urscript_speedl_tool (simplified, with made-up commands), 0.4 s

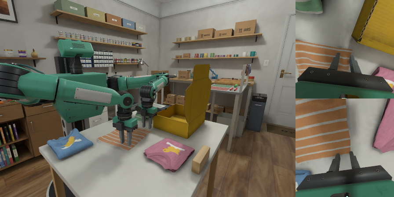R -105 364 592, 0 100 -1, 88 -1 -48, 30. L -5 365 767, -1 100 0, 87 1 -50, 31. Base. Camera 401, 0 25 97, 100 0 0

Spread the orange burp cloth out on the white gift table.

right: speedl(in_tool([0.000, -0.009, 0.039, 0.00, 0.00, 0.00]), a=5)
right: rq_move(185)
left: speedl(in_tool([0.005, 0.006, 0.038, 0.00, 0.00, 0.00]), a=5)
left: rq_move(183)
set_base([0.000, 0.000, 0.000])
